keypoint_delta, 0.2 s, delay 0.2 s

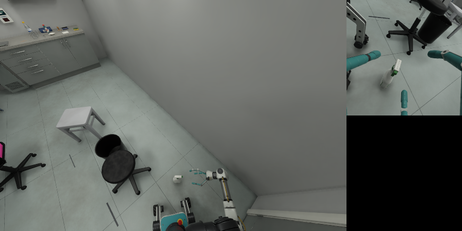R 189 1274 229, -85 53 8, 10 0 100, 112, tips 0 -62 199, 54 31 199, -54 31 199. Base. Head -10 52. Camera 1721, 0 79 61, 100 0 0

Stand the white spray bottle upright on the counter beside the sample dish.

R500549499501500505500499496t500500500i500500500m501500500 B500500500 E500500
